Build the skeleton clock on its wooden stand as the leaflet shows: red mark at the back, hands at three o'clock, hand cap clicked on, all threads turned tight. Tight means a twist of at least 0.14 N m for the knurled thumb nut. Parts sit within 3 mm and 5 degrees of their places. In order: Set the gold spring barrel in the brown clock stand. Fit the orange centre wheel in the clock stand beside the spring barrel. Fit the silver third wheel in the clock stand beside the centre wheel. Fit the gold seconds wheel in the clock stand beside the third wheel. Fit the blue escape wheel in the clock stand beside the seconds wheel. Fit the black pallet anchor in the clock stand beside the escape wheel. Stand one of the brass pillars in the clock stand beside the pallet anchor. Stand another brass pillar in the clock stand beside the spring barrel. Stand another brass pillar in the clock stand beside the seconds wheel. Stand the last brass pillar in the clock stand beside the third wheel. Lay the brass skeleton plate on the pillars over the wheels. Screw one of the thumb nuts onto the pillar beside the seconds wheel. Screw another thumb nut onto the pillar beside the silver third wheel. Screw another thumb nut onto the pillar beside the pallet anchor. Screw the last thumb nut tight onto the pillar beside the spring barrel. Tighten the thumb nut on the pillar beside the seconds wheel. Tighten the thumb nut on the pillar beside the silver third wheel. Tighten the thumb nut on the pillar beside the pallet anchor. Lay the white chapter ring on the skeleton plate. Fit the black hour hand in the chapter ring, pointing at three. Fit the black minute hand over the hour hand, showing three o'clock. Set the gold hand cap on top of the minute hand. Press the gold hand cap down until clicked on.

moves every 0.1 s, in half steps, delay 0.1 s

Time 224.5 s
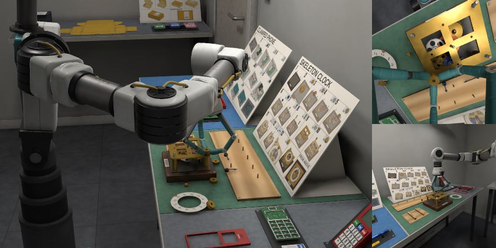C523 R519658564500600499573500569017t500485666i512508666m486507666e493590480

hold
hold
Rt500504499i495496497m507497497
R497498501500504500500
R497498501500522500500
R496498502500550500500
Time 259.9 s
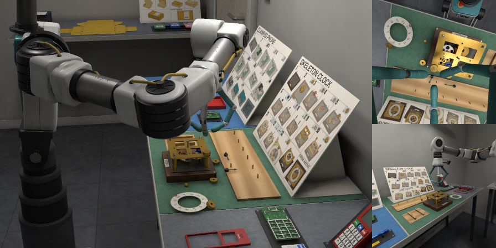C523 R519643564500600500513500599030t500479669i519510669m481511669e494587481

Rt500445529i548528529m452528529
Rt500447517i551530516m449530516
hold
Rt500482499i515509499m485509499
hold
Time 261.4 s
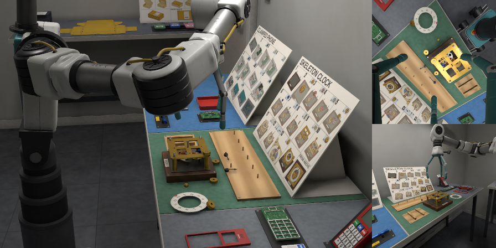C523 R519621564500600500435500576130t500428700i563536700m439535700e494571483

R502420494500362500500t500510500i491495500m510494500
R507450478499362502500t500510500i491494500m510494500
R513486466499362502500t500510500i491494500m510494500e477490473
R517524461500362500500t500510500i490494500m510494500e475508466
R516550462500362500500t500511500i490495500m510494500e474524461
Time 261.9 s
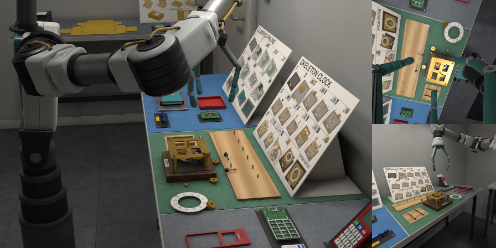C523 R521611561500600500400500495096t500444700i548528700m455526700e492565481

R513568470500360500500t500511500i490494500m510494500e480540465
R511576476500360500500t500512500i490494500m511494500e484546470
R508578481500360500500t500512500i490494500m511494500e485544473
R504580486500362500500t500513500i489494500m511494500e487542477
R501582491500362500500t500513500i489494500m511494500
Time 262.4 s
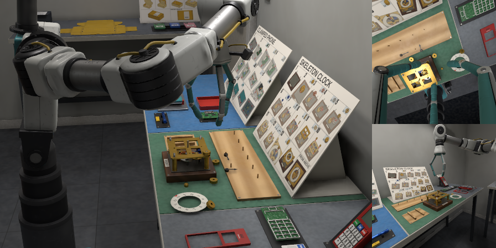C523 R524624555500600500444500417059t500463700i533519700m472516700e489572476

R501582496500362500500t500514500i489494500m505497500
R498580499500362500500t500507500i495497500m505497500
R498580499501362498500t500505500i495497500
R497582501501362498500t500504499i495497499m505497499e491534489
R499582502500362500500t500502500i497498500m501499500e492530490
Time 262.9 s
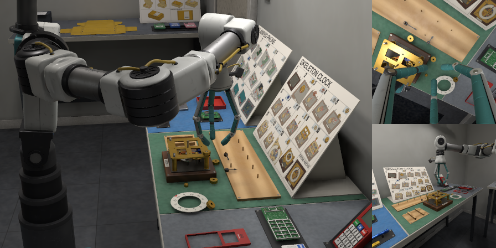C523 R524641554500600500531500405032t500478700i521512700m481511700e488580474

R498582503500362500500e494528494
R498582503500366500500t500499500
R497582501500386500500
R497576501500414500500
R497554501500446500500
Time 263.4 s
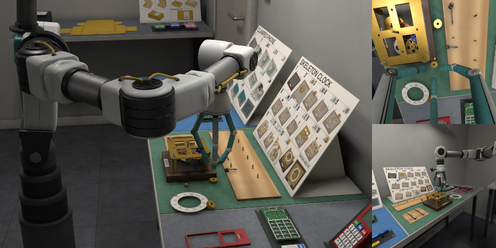C523 R524657554500600500592500462029t500479700i519510700m482510700e488586474

hold
hold
R496502502
hold
hold
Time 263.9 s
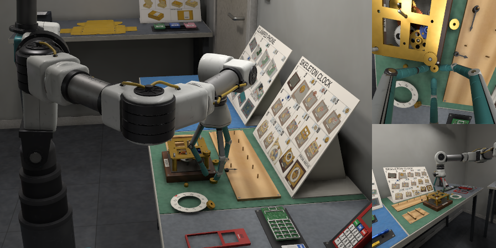C523 R524663554500600500598500478029t500479700i519510700m482510700e488587474

R499498502
R499502502
R500506500
R499510502
R499512502
R499512502
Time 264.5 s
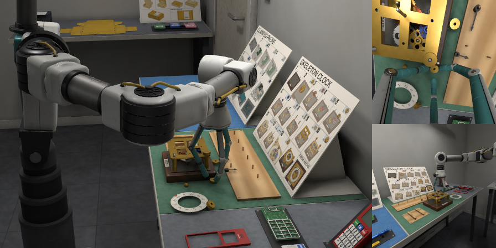C523 R524664554500600500598500478029t500479700i519510700m482510700e488588474

R499514502
R499514502
R499512502
R497510501
R497506501
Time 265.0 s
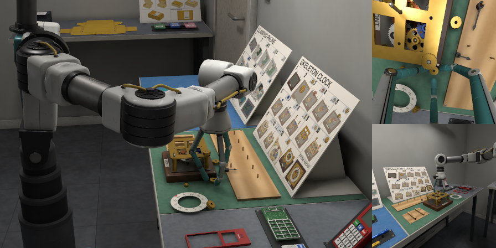C523 R525667554500600500598500478029t500479700i519510700m482510700e488589474

R497504501
R497502501
hold
hold
Rt500505500i495497500m505498500
hold
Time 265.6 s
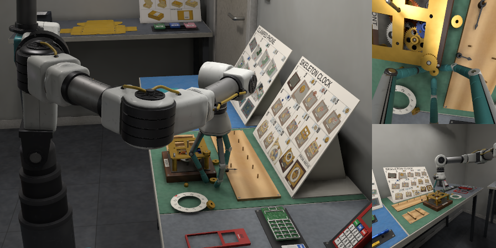C523 R524668554500600500598500478027t500480700i518510700m483510700e487589474

Rt500505500m505497500
Rt500501500i499500500m504497500
Rt500504498i494497498m504497498
R499500502t500509497i489493496m509495496
Rt500512496i485491494m512493495
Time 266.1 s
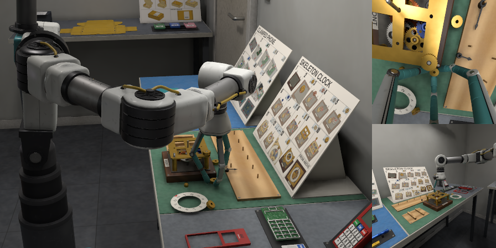C523 R524668554500600500598500478018t500485699i515509699m488507699e487589474

hold
Rt500510497
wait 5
R497482501
R497464501501498498500
R496434502501484498500
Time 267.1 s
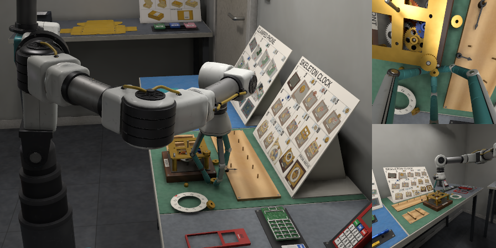C523 R525667554500600500598500478016t500485699i514508699m489507699e487589473

R495408504500464500500
R487386506500434500500
R470380509497410501500
R436400517498394499500i487491495m512494495
R403434526498388499500
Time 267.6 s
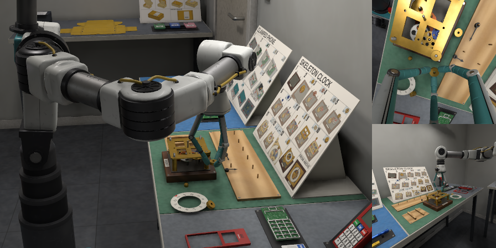C523 R522649555500600500599500513016t500485699i514508699m489507699e487583473

R383472530499388502500
R382498532499394502500
R396514529499410502500
R418518522499432502500
R447512515499456502500e500502500
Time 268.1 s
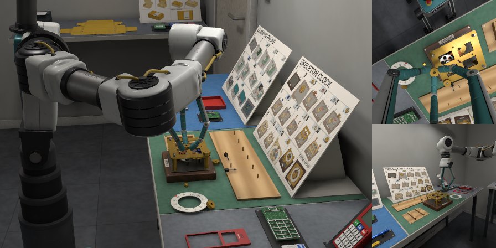C523 R502645560501600500568499573016t500485699i514508699m489507699e488583474

R470506509
hold
hold
hold
hold
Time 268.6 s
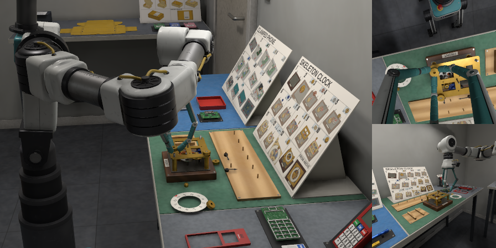C523 R497647561500600500557500582016t500485699i514508699m489507699e488583474

hold
R499500502
R500502500
R500504500
R499506502
R497506501
hold
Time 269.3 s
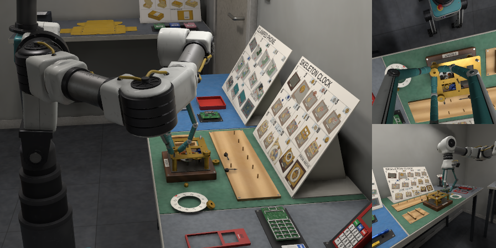C523 R498648561500600500557500582016t500485699i514508699m489507699e488583474

R497504501501500498500
hold
R498506503
R498508503
R498510503
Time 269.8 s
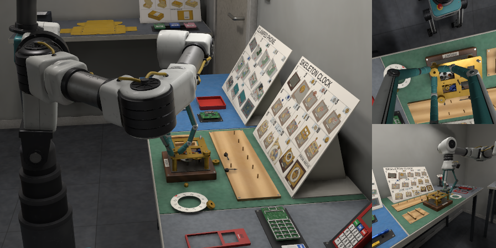C523 R498649561501600500557500582016t500485699i514508699m489507699e488584474

hold
Ri487491495m510493496
Rt500509497i489492496m508495497
Rt500507498i491493497m506496498
Ri491494497m507496498
Rt500508497i490493496m508495497
R499500502t500509497i488492496m510494496
R499500502500504500500t500511496i487491495m511493495
R497500501500524500500m511494496
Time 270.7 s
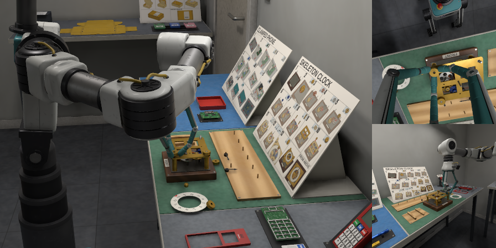C523 R498650561501600500557500582016t500485699i514508699m489506699e488584474

R496500502500550500500
R495498504500588500500t500510497
R495498504500618500500e496500495
R495500504502640501500
R495500504502652501500
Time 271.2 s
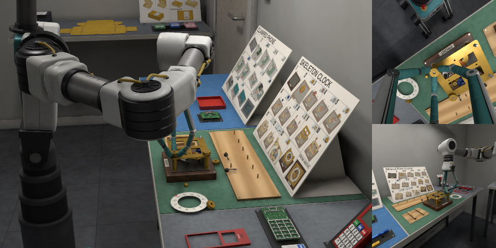C523 R497650561500600500592500539016t500485699i514507699m489507699e488584474

R495500504500656500500i487493495m511492496e494496491
R495500504500658500500
R497498505500658500500
R498500503500658500500
R498500503500658500500e494496494
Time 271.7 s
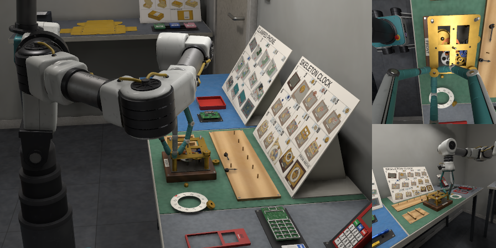C523 R497650561500600500581500441016t500486699i513508699m488507699e488584474

R498500503500658500500
R498498503501658498500
R498500503501658498500
R499500502500658500500e493498493
R499500502500658500500
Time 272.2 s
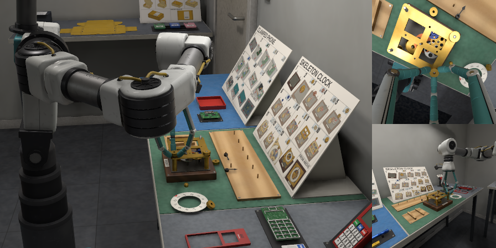C523 R497650561500600500489500401016t500485699i513508699m488507699e488583474

R499500502500658500500
R499500502500658500500
R499500502500658500500e494498494
R499500502500658500500
R497500501500658500500
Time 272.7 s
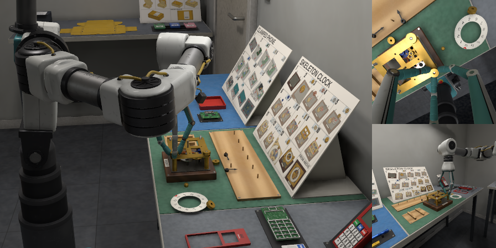C523 R497650562500600500408500460016t500485699i513508699m488507699e488583474

R498500499500656500500
R498500499500656500500e493496493
R497500501500658500500
R497498501499658502500m513493495
R496500499499658502500
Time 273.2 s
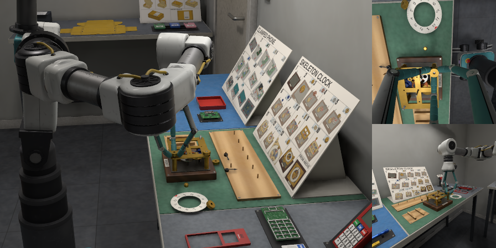C523 R497650561500600500419500559016t500485699i513508699m488507699e488582474

R496500499500658500500e493496493
R496500499500650500500
R494498501500612500500
R494500501
hold
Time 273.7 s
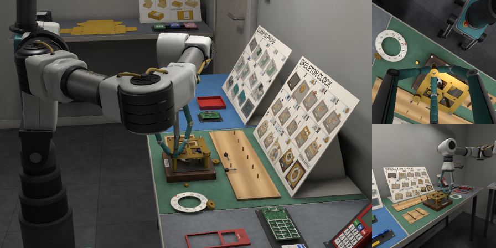C523 R497650561500600500492500600016t500485699i513508699m488507699e488582474

hold
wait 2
R497498501500500500500
hold
hold
R496498502
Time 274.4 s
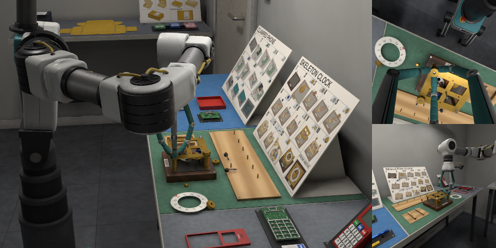C523 R498650561500600500497500600016t500486699i514508699m488507699e487582473

R497498501
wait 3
R496498502500498500500t500509498i489491496m512493495
R496498502500480500500t500504499i495496498m506496498
R494500501500456500500t500499500i500501500m500500501
R494500501500416500500i501501500m499501500
R494500501500382500500t500499500i502500500m499501500
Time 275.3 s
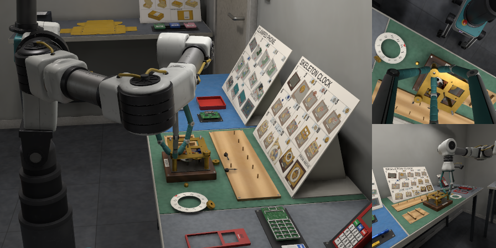C523 R497651561500600500478500598020t500484699i514509699m486507700e487582473

R496500502500356500500t500498500i503500500m500501499e495502497
R498498503498344499500t500498500i502501500m500501499
R498498503498340499500m500501499
R499498502498338499500
R499498502500336500500m498501500e494502494
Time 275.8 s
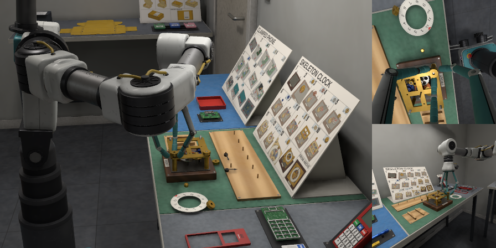C523 R497651561500600500406500535024t500482699i517510699m485509699e488583474

R499498502500336500500t500499500
R496496502500336500500t500498500i501500500
R496498502498336499500m499501501
R497498501498336499500
R499498502500336500500e494502494
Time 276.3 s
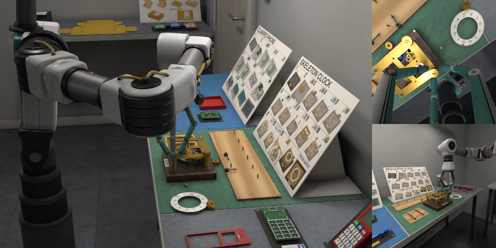C523 R497651561500600500426500433027t500480699i517510699m483510700e488583474

R499498502500336500500
R498498503500336500500
R498498503500336500500
R496498502500336500500e492502490
R497498501500336500500t500500501
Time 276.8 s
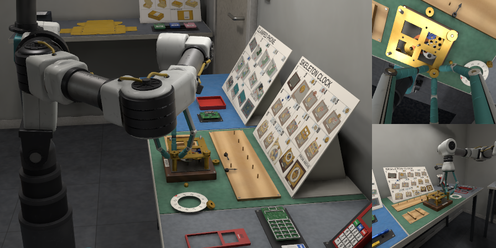C523 R497651561500600500525500403028t500480699i517510699m483510700e488584474

R497498501500336500500
R499498502500336500500
R499498502500336500500e493502493
R499498502500336500500
R496496502500336500500
